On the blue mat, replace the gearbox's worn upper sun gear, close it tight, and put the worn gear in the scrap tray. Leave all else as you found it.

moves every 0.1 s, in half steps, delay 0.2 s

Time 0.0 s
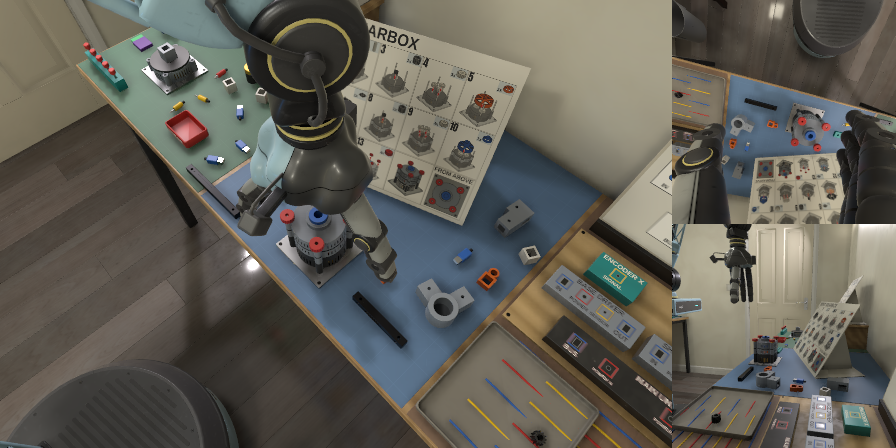C559 R494616318500600500418500557152t500408676i530590678m500590678r470590678e401481295

hold
Ri500503499r500503499
Ri500513494r500513494
Ri500520490r500520490
Ri500528483r500528483
Ri500521485r500521485
Ri500511491r500511491
Ri500505496r500505496
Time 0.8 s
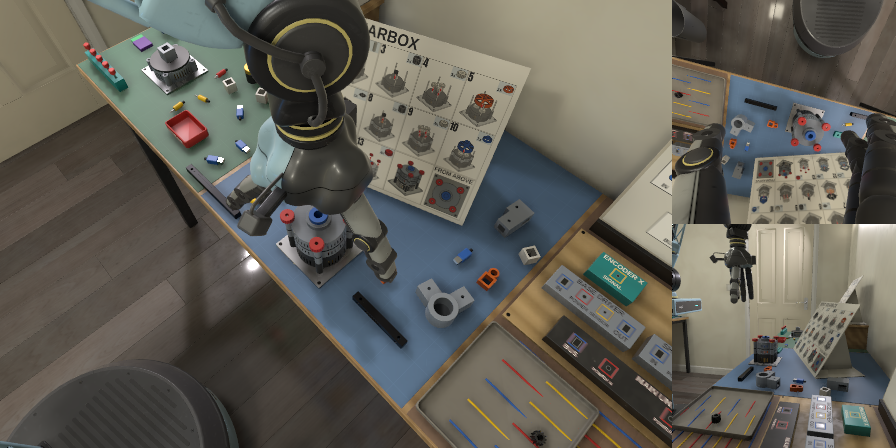C559 R494616318500600500418500557152t500407676i530616665m500590678r470616665e401481295

hold
Ri500507494r500507494
R497500505500506500500t500504500m500497500
R490500515500514500500t500507500m500493500
R485500528500524500500t500510500m500490500
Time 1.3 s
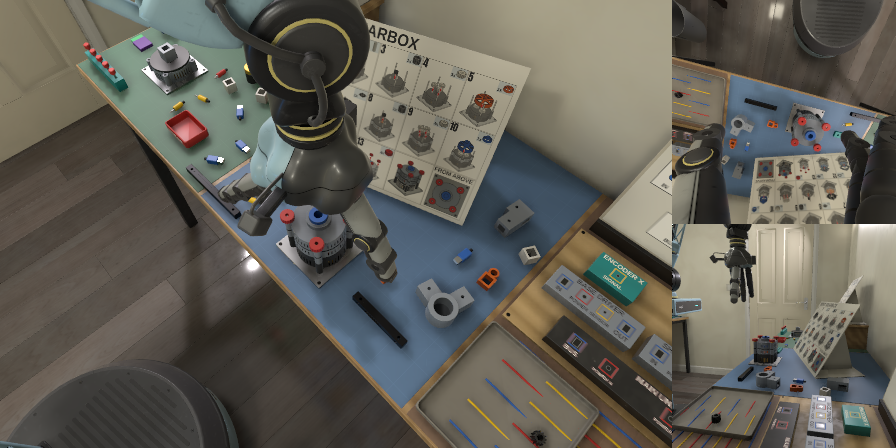C559 R494616318500600500418500557152t500407676i530622660m500590678r470622660e401481295

R480500539500532500500t500510499m500490499
R473502549500544500500t500510499m500490499
R467504560500552500500t500508500m500490500
R464508567500558500500t500507500m500490500
R463516569500560500500t500506500m500495500
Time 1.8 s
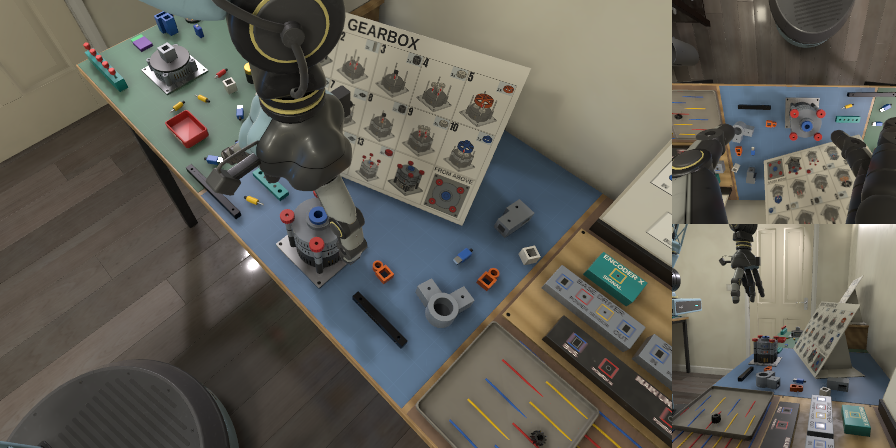C559 R489617327500600500439500579129t500422676i530625657m500574678r470625657e399481299

R466526566500558500500t500507500m500495500
R467536560500552500500t500507500m500495500
R471542550500544500500t500499500m500493500
R477546540500534500500t500511501i500497503m500476500r500497503
R485548528500524500500t500499499i500499500m500499500r500499500
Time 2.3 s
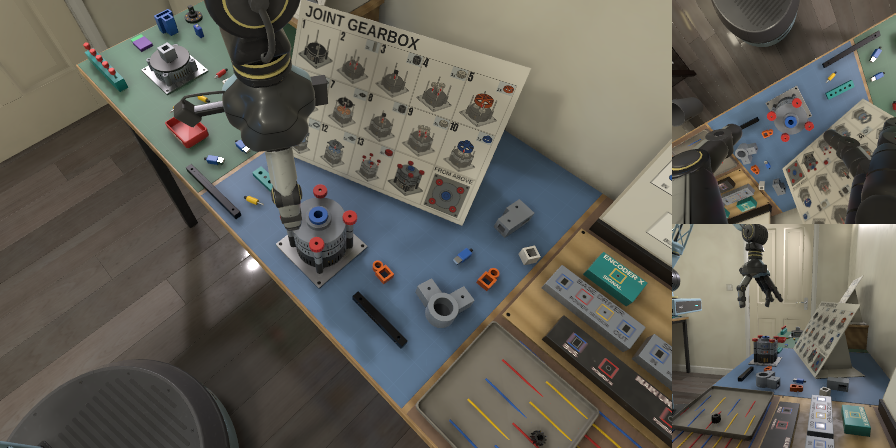C559 R480623344500600500485500599110t500431676i530625657m500564678r470625657e395483309

R491546518500516500500t500503499i500500499r500500499
R494542510502510501500t500502499i500502498m500510500r500502498
R497536505t500502500m500505500e511514521
R499528502e508512517
R499522502501500498500e507508511
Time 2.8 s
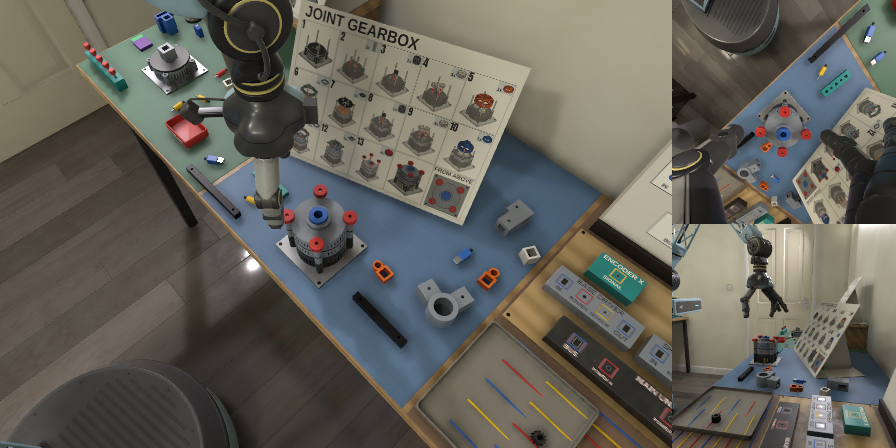C559 R477634349500600499502501600103t500434676i530624657m500561678r470624657e398487317

R500512500e506504506
R498506499e503502502
R500500500500500500500e501500498
hold
hold
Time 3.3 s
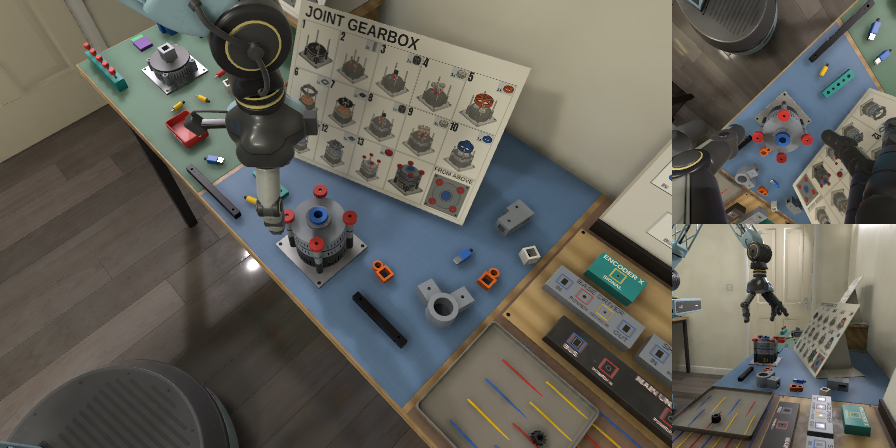C559 R477639350500600500503500600104t500435676i530625657m500562678r470625657e399489320

hold
R501512503t500503500m500499500
R501524503t500507500m500495500
R501536503t500510500m500492500
R500538500t500510500m500490500
R498536499t500508500m500489500
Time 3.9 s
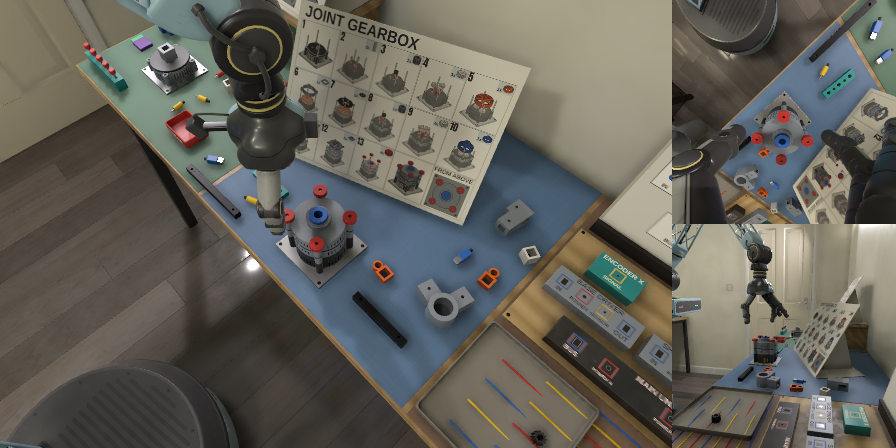C559 R477641350500600500503500600100t500437676i530625657m500561678r470625657e401490321

R500530500m500488500
R500522500t500505500m500488500
R500518500500502500500t500507500m500488500
Rt500509500m500489500
R500502500500500500500t500511500m500489500
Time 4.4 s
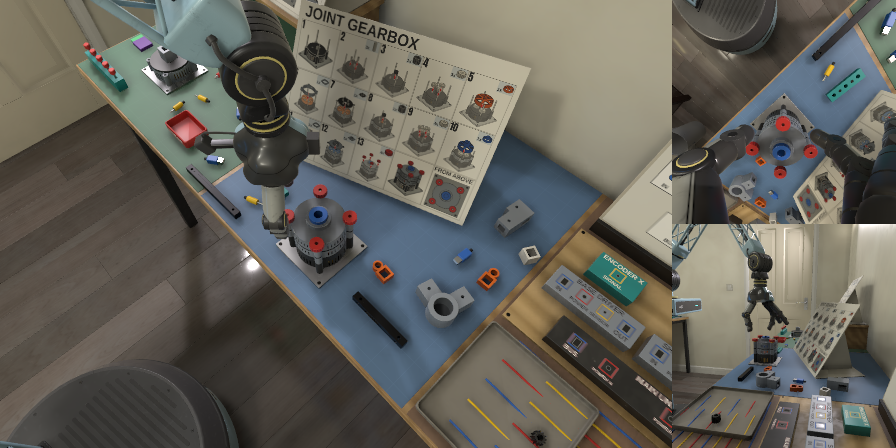C559 R477649350500600500503500600073t500448676i530625657m500544678r470625657e405494324

Rt500512500m500489500
Rt500512500m500494500
Rt500512500m500495500
Rt500504499i500499501m500493498r500499501
Rt500512496i500495504m500478493r500495504
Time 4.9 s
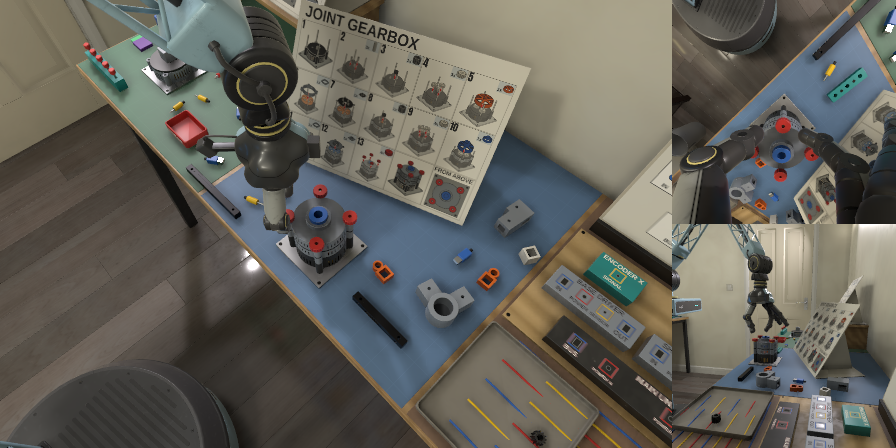C559 R477651350500600500503500600043t500462676i530625657m500529678r470625657e406494324

Rt500503500i500501500m500499500r500501500
Rt500504500i500501499m500499500r500501499
Rt500500501m500511503
Rt500500501i500501499r500501499
hold
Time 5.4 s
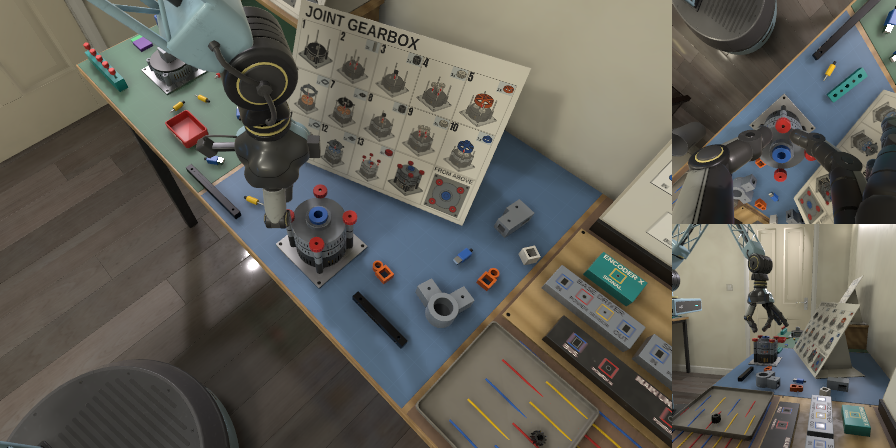C559 R477651350500600500504500600024t500472675i530623658m500519676r470623658e406494324

hold
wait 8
R498514499
R498528499
R498534499
R503526495
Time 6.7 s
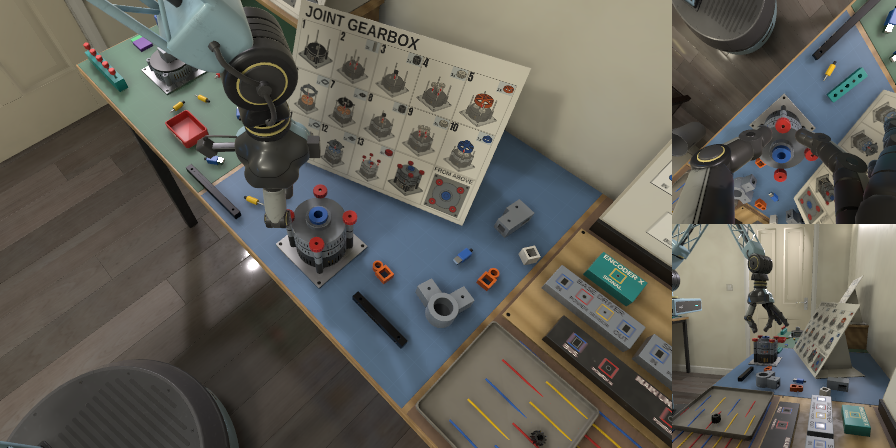C559 R477651350500600500504500600031t500472676i530624657m500526678r470624657e406495325

R518516478
R530508467
R508504479
R474502500
R448500500
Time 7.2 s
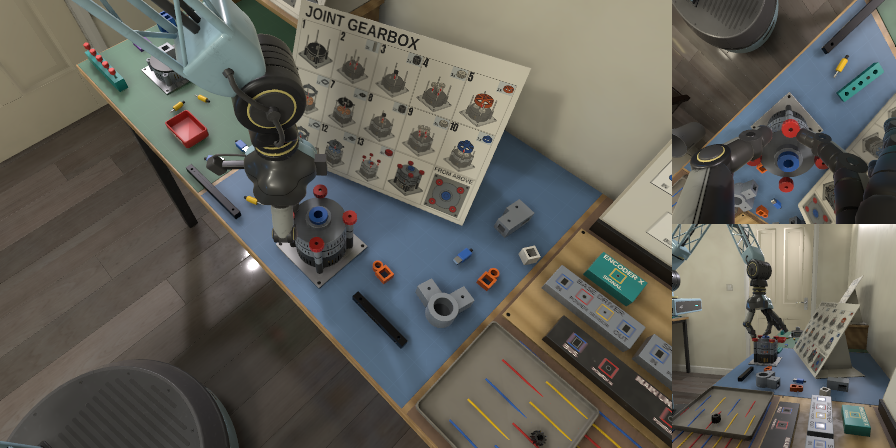C559 R480657347500600500503500600033t500472676i530624657m500528678r470624657e411498325

R445500494m500497500
R466500524m500495500e475498517
R492502561m500493499
R518502554m500497500
R539500513m500499500
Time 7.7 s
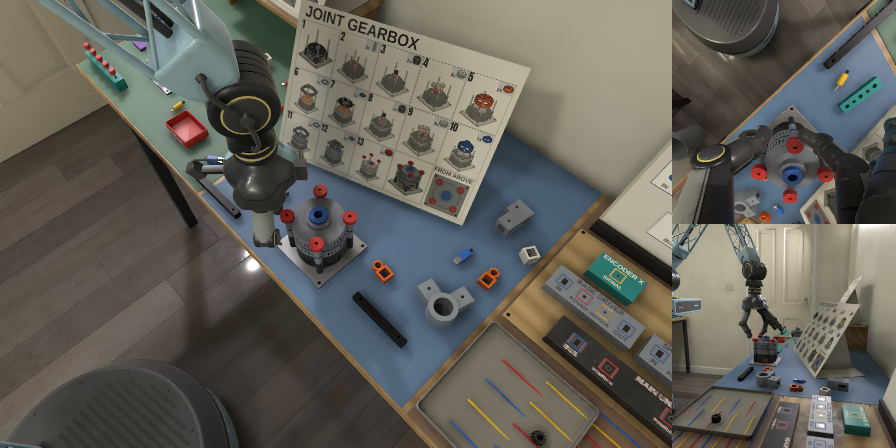C559 R472657347500600500504500600033t500472676i530624657m500528678r470624657e407495325

R552498500m500501500
R553500510t500504499
R532500480t500507499
R517498440t500508498
R497498448
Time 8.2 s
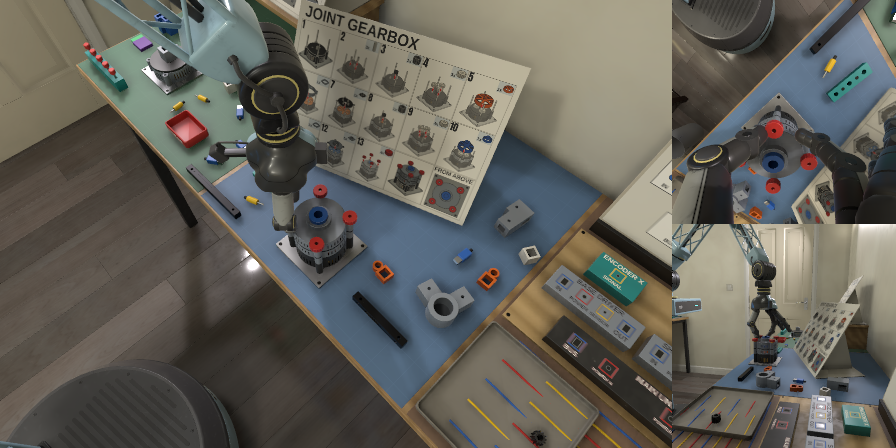C559 R479657353499600499504501600036t500466677i530624657m500525678r470624657e410500329

R470502483t500502500
R448500500
R443500493
R467500522t500499500m500496499
R492502561m500494499e485512538
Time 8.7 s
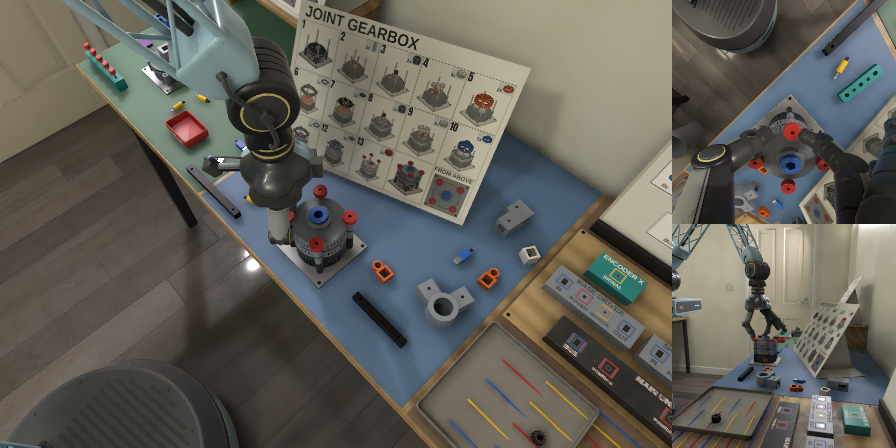C559 R476657347501600500504500600033t500473676i530624657m500529679r470624657e409496324

R517502551
R537500512m500499500
R553498498
R556498509t500504499m500501500
R533500481t500506499
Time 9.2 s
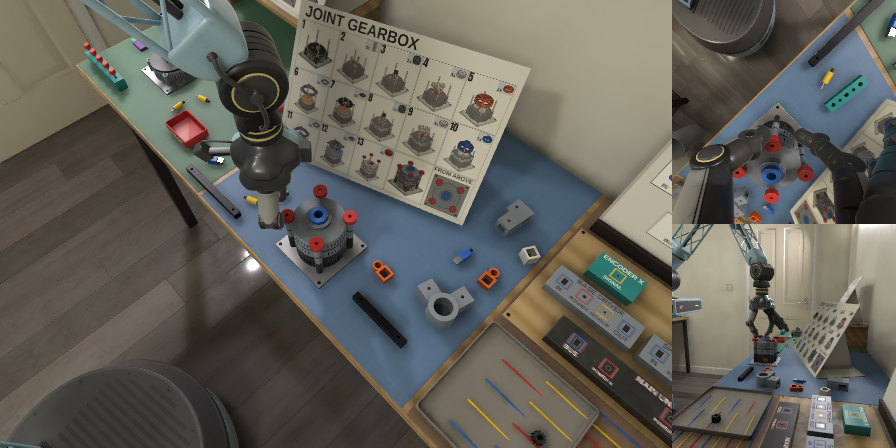C559 R474657353500600499504501600033t500468677i530624657m500525678r470625657e408498329

R517498440
R497498448
R466500486t500503499
R448500500t500501500
R447502490m500495499
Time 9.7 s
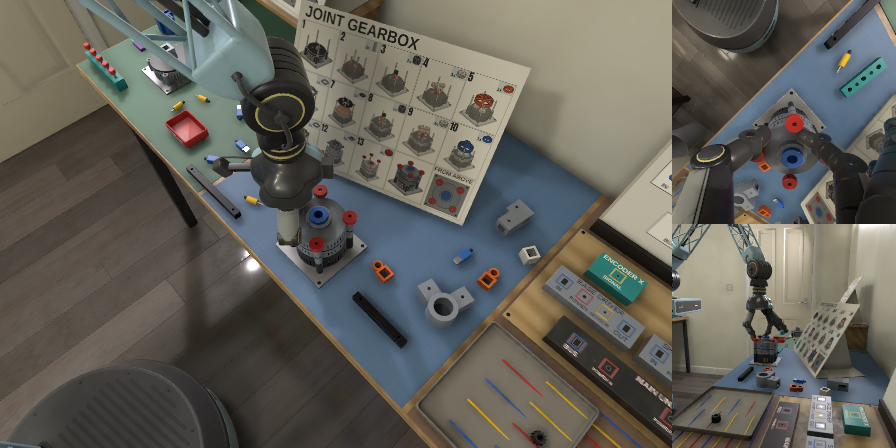C559 R481657346499600500504500600032t500471676i530624657m500527678r470625657e412498325

R470498521
R491500563m500494499
R516500553e500518531
R540500508m500499500e515518514
R553498498m500501500
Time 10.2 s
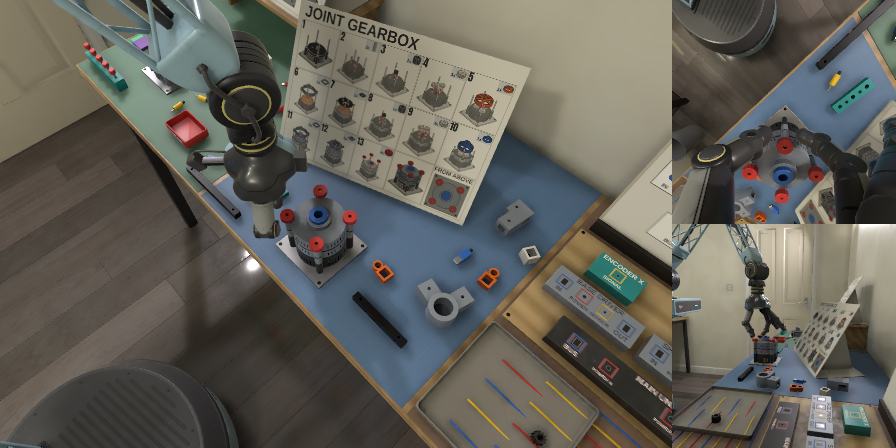C559 R472657349500600500504500600031t500472676i530624657m500526678r470625657e407496327

R556500509t500504499
R533502481t500506498
R510500440
R480498445
R462500485t500501500
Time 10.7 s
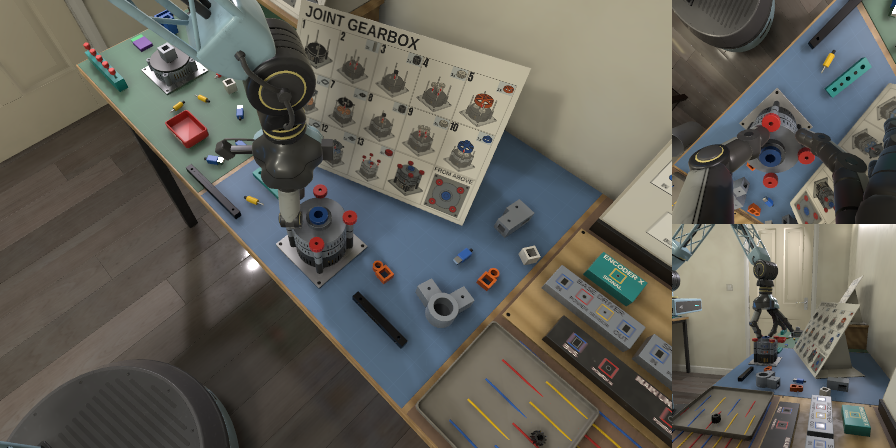C559 R481657353500600499504501600032t500470676i530625657m500526678r470625657e411500329

R450502501t500499500
R449502484m500495499
R469498478m500495499
Rm500492498
Rm500492498
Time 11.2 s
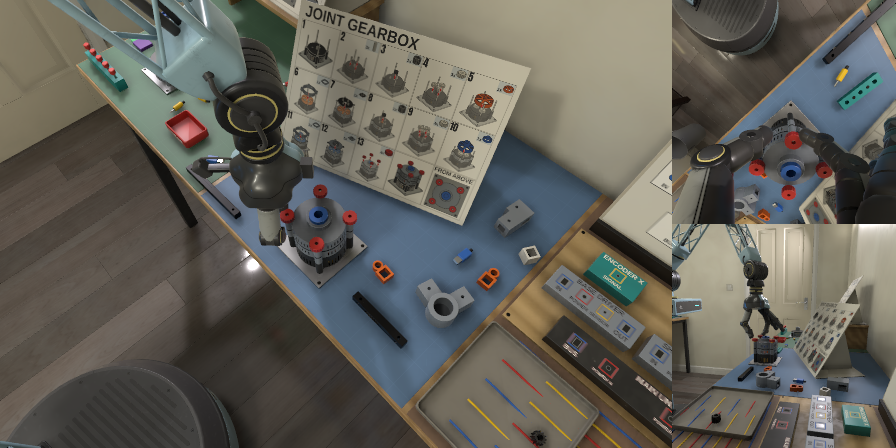C559 R473657346500600500504500600035t500472676i530625657m500531679r470625657e408495324

hold
R501500506m500495499
R500500540
R505500571
R519500552m500501500
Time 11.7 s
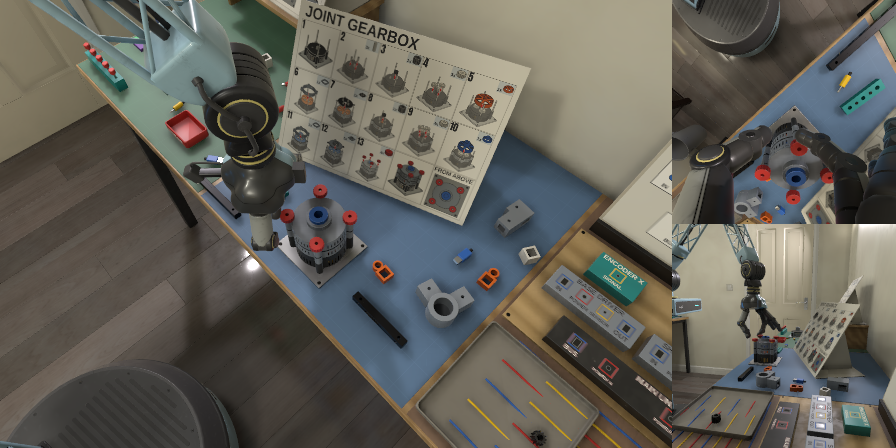C559 R472657344500600500503500600030t500472676i530625657m500525678r470625657e407495323

R537500512m500503501
R551498502e522516507
R553500510t500505500m500503501
R532502480t500507499
R508498439t500508499
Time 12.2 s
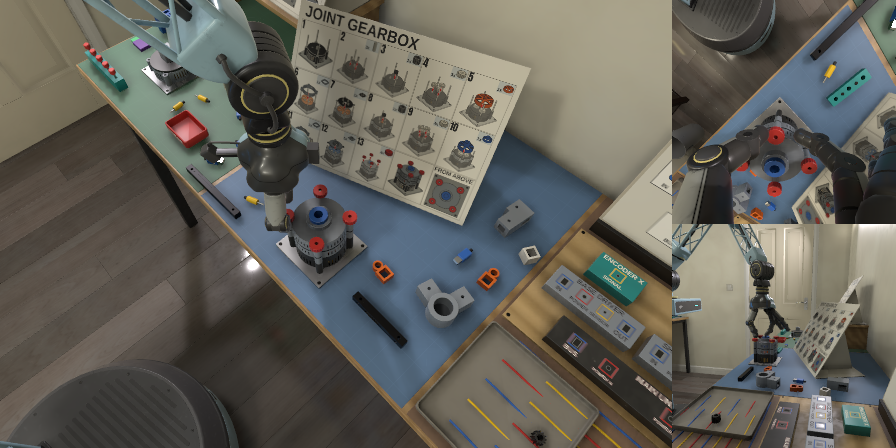C559 R476657353500600499504501600033t500467676i530625657m500524678r470625657e409499328

R480498445t500503499
R462500485t500500499
R448502500t500499500
R447502490m500495499
R468498520m500494499
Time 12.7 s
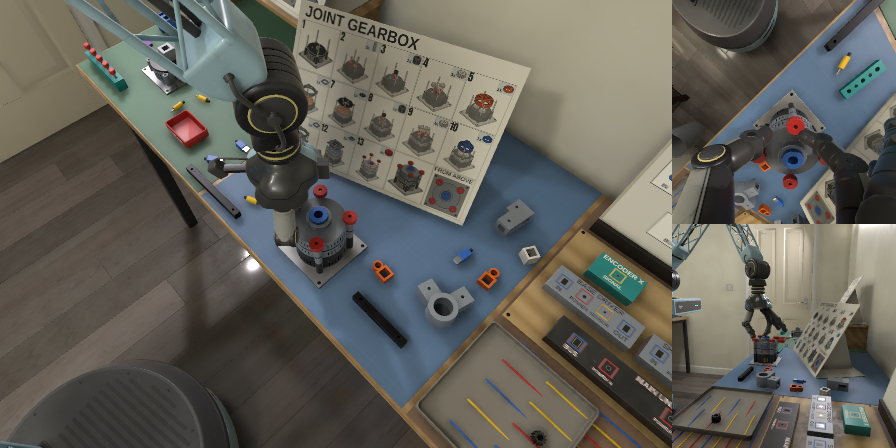C559 R479657347500600500504500600034t500473676i530625657m500530679r470625657e410497324

R491500563m500493498
R518502554m500497499
R540502511m500500499e516518515
R553498498m500501500
R553500510t500504499
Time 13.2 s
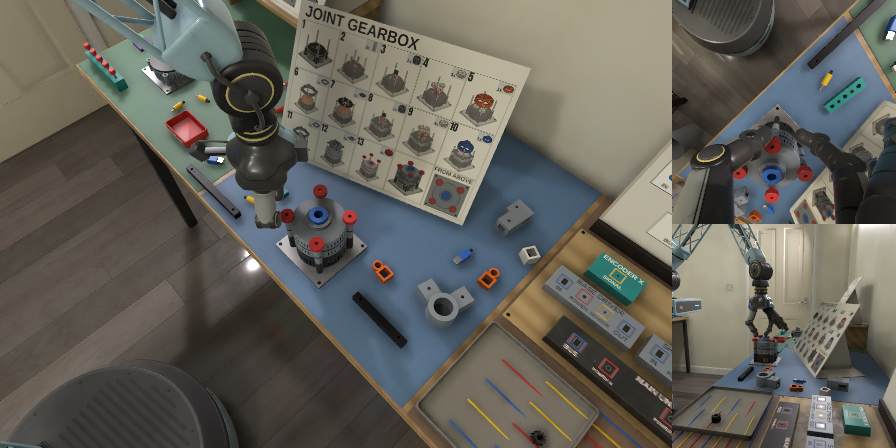C559 R473657354500600499503501600030t500471676i530625657m500525678r470625657e407497328

R532500480t500506499
R508498439t500508499
R482498446t500503499
R463498488t500501500
R447502502
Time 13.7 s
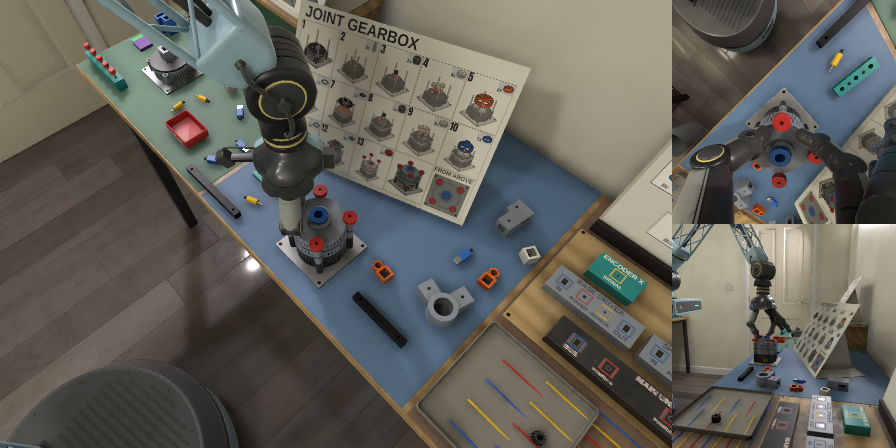C559 R481657348500600499503501600030t500472676i530625657m500525678r470625657e411499326

R446502492t500499500
R468500520m500494499
R494500562m500493499
R518500554m500497500
R539500510m500499500
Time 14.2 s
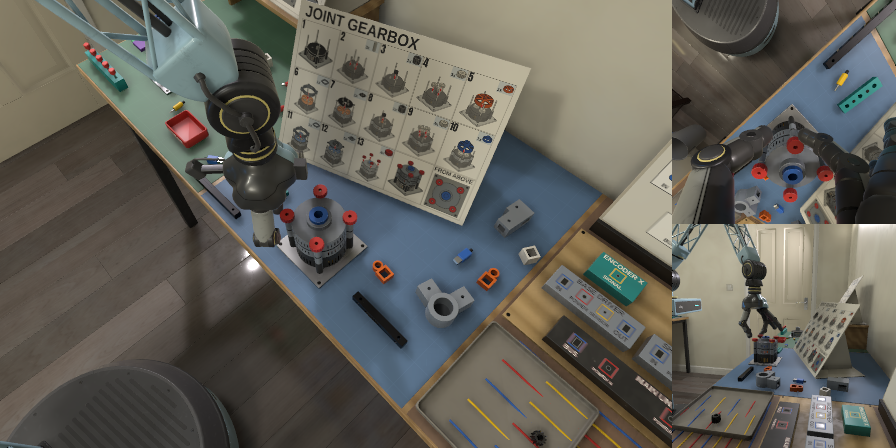C559 R472657347500600500504500600032t500472676i530625657m500527678r470625657e407495325

R552498500m500501500e523516508
R553500510t500504499e522518509
R531502481t500506499e517504492
R508500439t500508498
R482496446t500505499
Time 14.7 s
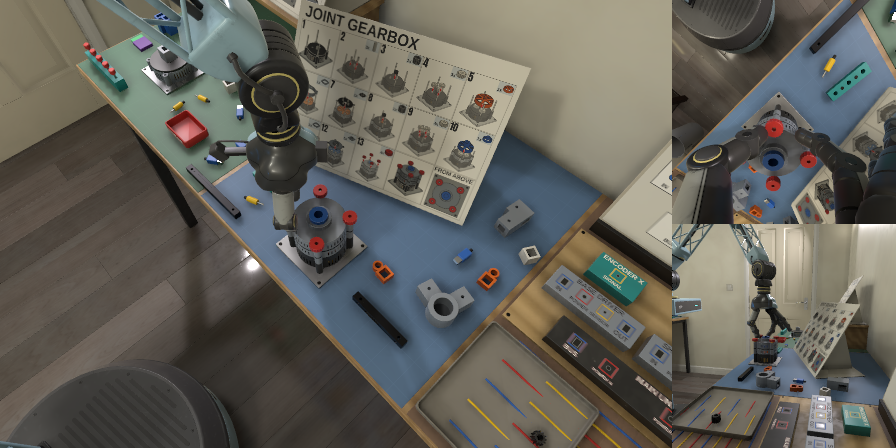C559 R480657354500600499504501600036t500466677i530625657m500525678r470625657e410500329

R463498488t500501500
R448502503
R447500490m500494499
R468498520t500499500m500493499
R491500563m500492498
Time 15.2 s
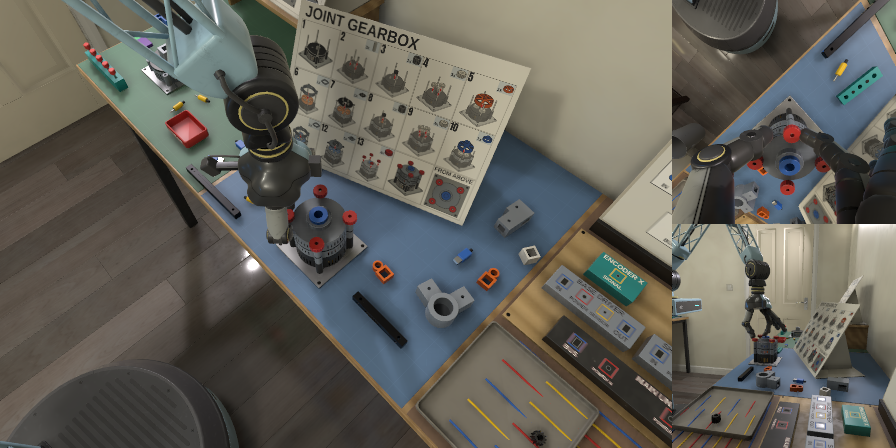C559 R476657347500600500504500600034t500473676i530625657m500531679r470625657e409496325

R518502554m500496499
R540500511m500501500
R553498498
R553500510
R531502481t500506499e516506493
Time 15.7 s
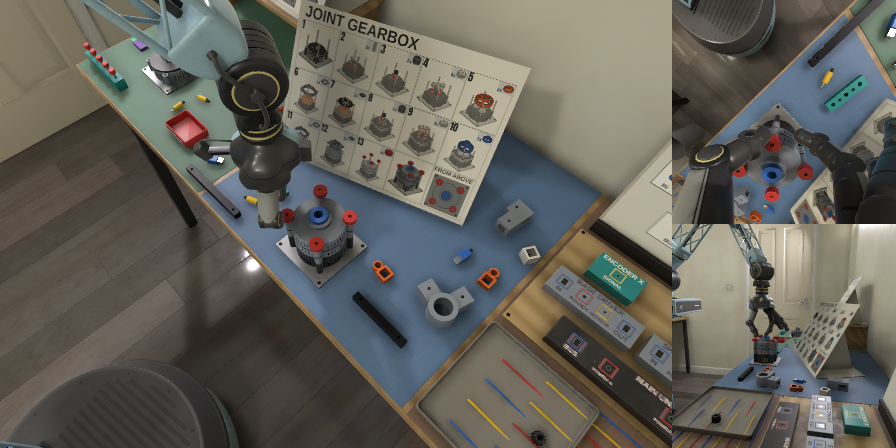C559 R474657353500600499504501600032t500469676i530625657m500524678r470625657e408498328

R508500442t500507499e509490475
R481498448
R462498485t500501500
R448500500
R449500484t500499500m500495499
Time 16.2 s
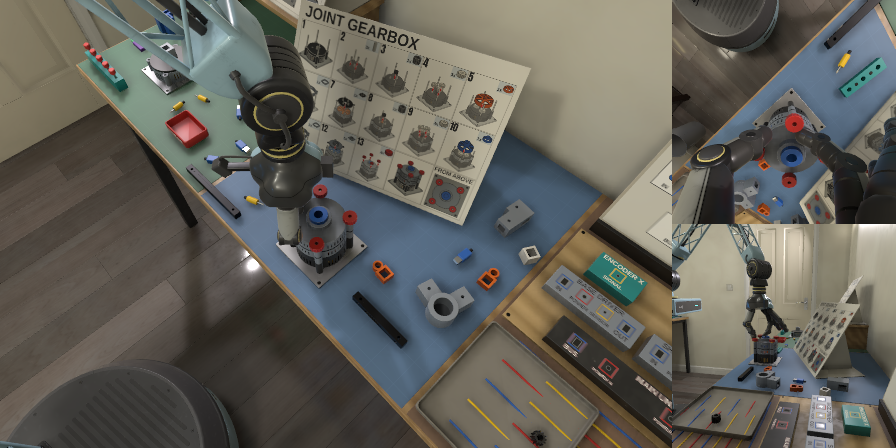C559 R481657346500600500504500600031t500473676i530625657m500527678r470625657e411498325

R471500479m500493499
Rm500492498
Rm500491498
hold
Rm500493498
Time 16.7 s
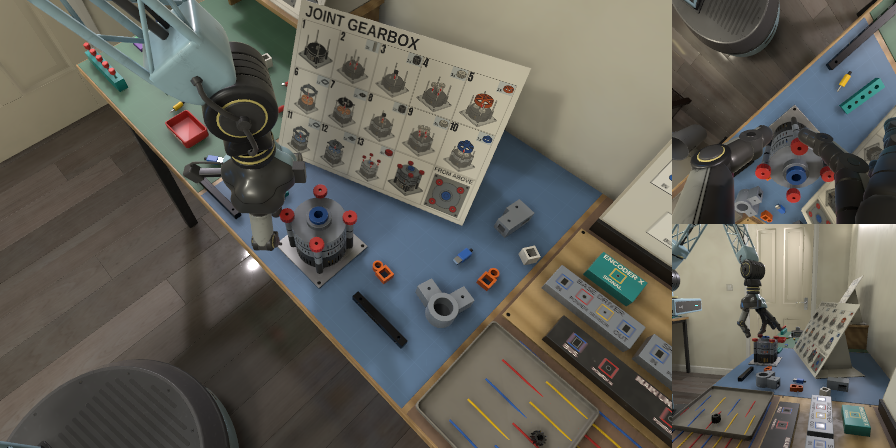C559 R472657344500600500503500600034t500472676i530625657m500530679r470625657e407494323

hold
hold
R500498540m500495499
R502498575
R519500557m500499500
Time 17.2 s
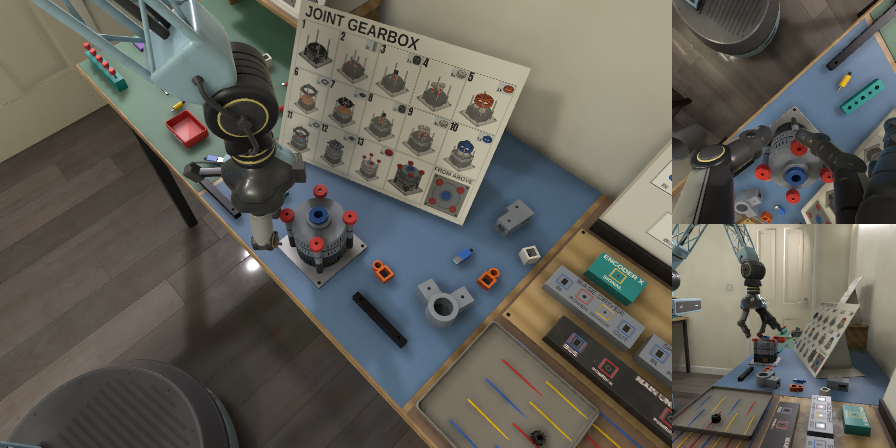C559 R472657344500600500503500600030t500472676i530625657m500525678r470625657e407494323

R539502510m500503501
R553498498m500504501
R553500510t500504499m500504501
R531502481t500506499e516506493
R508500439t500508498e509490475
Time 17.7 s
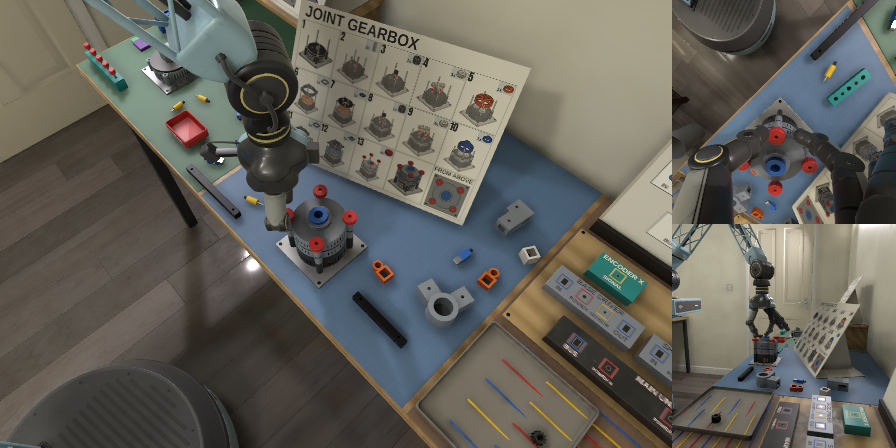C559 R478656353500600500504500600033t500467677i530625657m500523678r470625657e409498328

R481498448t500504499
R463498488t500501500
R448500500t500499500
R447500490m500495499
R471498520m500494498
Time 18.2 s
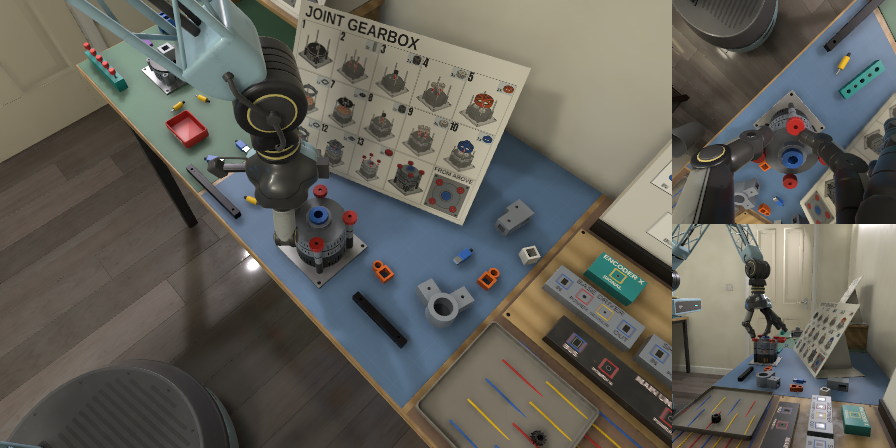C559 R479657347500600500504500600034t500473676i530625657m500530679r470625657e410497325

R494502562m500494498
R518502554m500498499
R537500512m500501500
R552498500m500501501
R552500514t500504500m500501501
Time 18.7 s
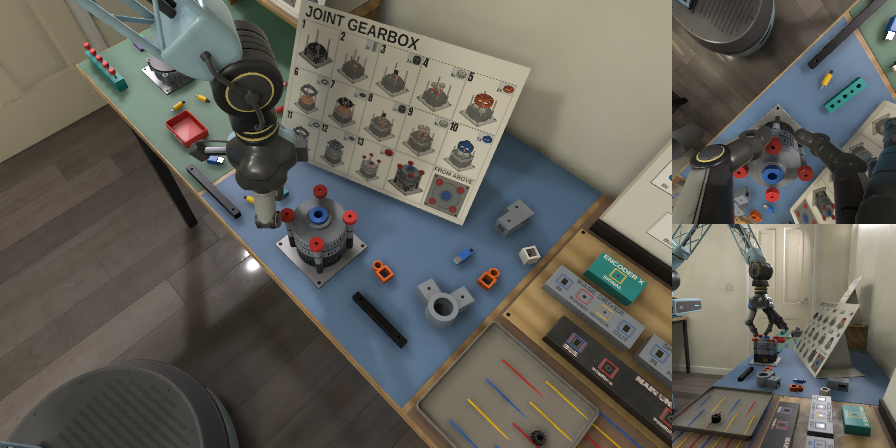C559 R472657354500600500503500600029t500472676i530625657m500524677r470625657e406497328

R531504500t500505499
R508502472t500507499
R481500467t500506499
R464500486t500501500
R468500501
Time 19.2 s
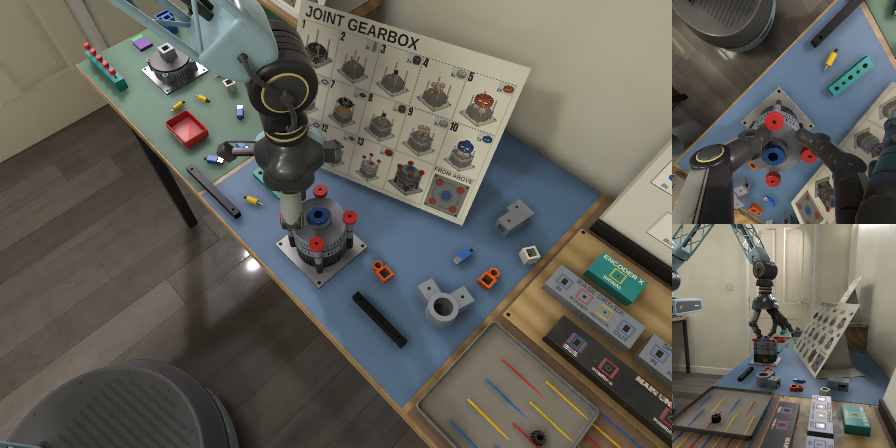C559 R482657352500600499503501600031t500472676i530625657m500526678r470625657e411499328

hold
R501500498t500499500
Rt500499500
Rt500502500m500498500
Rt500505500m500495500
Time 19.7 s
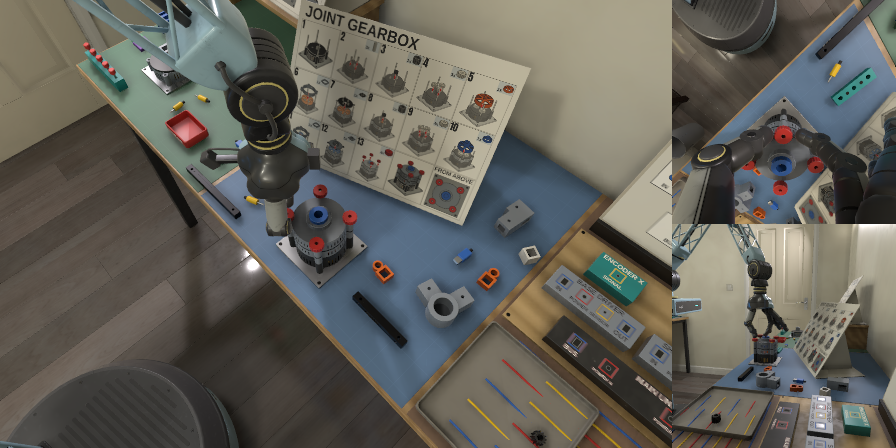C559 R477657350500600500504500600029t500473676i530625657m500526678r470625657e409497326

Rm500495500
Rt500505500m500495500
Rt500501499m500498499
Rt500504498i500497503m500493497r500497503
Rt500508497i500494505m500487495r500494505
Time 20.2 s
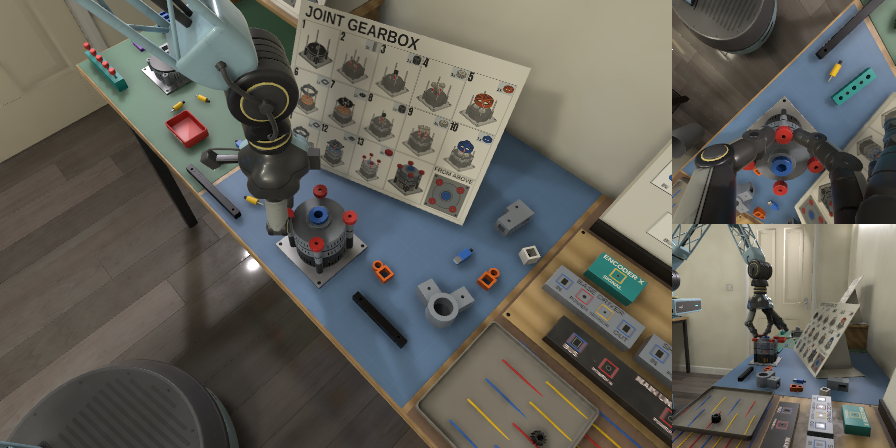C559 R477657350500600500504500600021t500476676i530625657m500521678r470625657e409497326

Rt500511496i500493506m500484494r500493506
Ri500492506r500492506
Rt500512496i500492506m500484494r500492506
Ri500492506r500492506
Ri500492505m500483493r500492505
